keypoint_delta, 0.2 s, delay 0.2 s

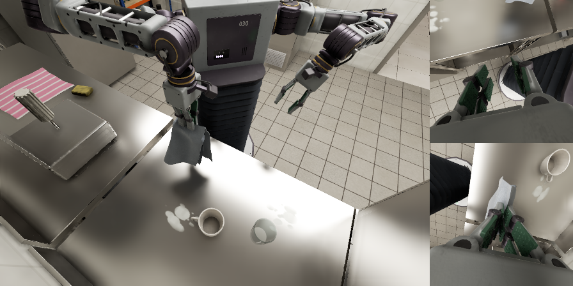R -73 427 372, 0 100 -1, -49 -1 -87, 4. L 265 484 512, -46 87 -17, -79 -32 52, 49. Camera 705, 1 82 57, 100 -2 0

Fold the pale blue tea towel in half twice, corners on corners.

R514493513497501496502501504 L497531467469463522429465496
